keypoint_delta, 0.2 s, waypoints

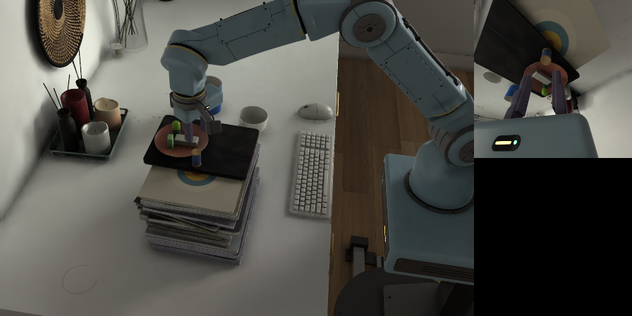R -72 744 869, 1 100 0, -69 1 -73, 34. Base. Camera 1773, 2 68 73, 100 -3 0

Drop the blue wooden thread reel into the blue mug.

R500509500 B500500500
